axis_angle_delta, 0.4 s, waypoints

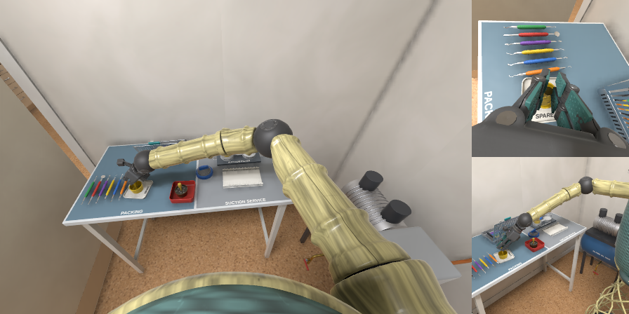R 683 504 88, 23 65 -72, 94 -34 0, 14. Camera 133 2 757, 73 2 -69, 2 -100 0

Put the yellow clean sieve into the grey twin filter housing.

position: 0.2 -0.7 1.7; rotation: 0.89 0.40 -0.21 0.6; gripper: 0.0
